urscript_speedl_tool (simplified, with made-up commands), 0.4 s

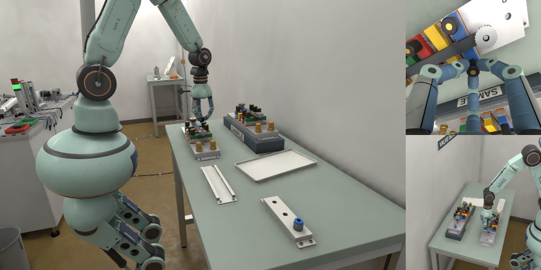R -17 296 1009, -1 100 0, 67 1 74, 14, tips 0 -15 146, 13 7 146, -14 8 146. Base. Camera 390, -2 35 94, 100 4 0

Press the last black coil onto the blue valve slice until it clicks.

speedl(in_tool([0.000, 0.000, 0.024, 0.00, 0.00, 0.00]), a=5)
rq_move(255)
set_thumb([0.000, 0.000, 0.000])
set_index([0.000, 0.000, 0.000])
set_middle([0.000, 0.000, 0.000])
set_base([0.000, 0.000, 0.000])
